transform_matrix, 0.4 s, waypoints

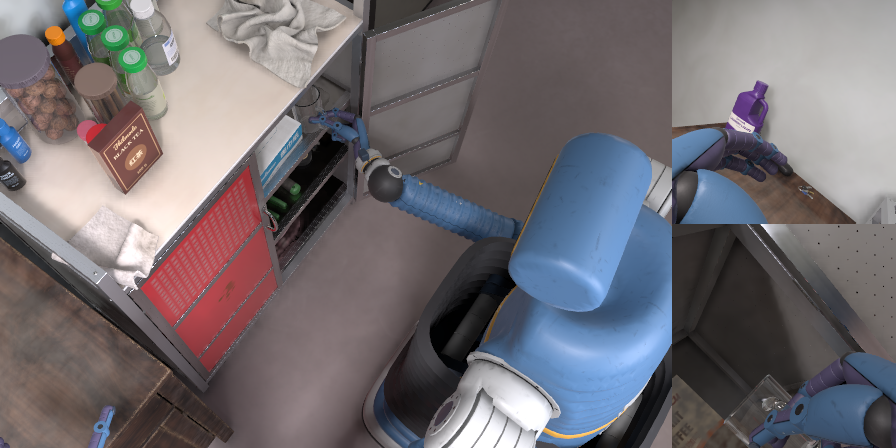R 707 -228 687, 96 27 -6, 27 -96 0, 0, tips 24 39 144, 16 45 136, 5 48 142, -9 29 61. L 509 586 1169, 78 -52 -34, -57 -82 -3, 116, tips 15 27 139, 23 -111 142, 6 -111 142, -11 -111 137. Camera 150 465 2085, 24 -33 -91, -81 -59 0
right matrix: 0.055 0.270 0.961 0.707 0.016 -0.963 0.270 -0.228 0.998 0.000 -0.058 0.687; gripper: 0.000; thumb: 0.024 0.039 0.144; index: 0.016 0.045 0.136; middle: 0.005 0.048 0.142; ring: -0.009 0.029 0.061
left matrix: 0.262 -0.568 0.781 0.509 -0.218 -0.823 -0.525 0.586 0.940 -0.033 -0.339 1.169; gripper: 0.116; thumb: 0.015 0.027 0.139; index: 0.023 -0.111 0.142; middle: 0.006 -0.111 0.142; ring: -0.011 -0.111 0.137

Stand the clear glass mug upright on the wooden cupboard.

right matrix: 0.054 0.271 0.961 0.700 0.016 -0.963 0.270 -0.227 0.998 0.001 -0.057 0.713; thumb: 0.025 0.042 0.143; index: 0.019 0.030 0.128; middle: 0.008 0.059 0.144
left matrix: 0.261 -0.567 0.781 0.508 -0.219 -0.823 -0.525 0.586 0.940 -0.034 -0.339 1.169
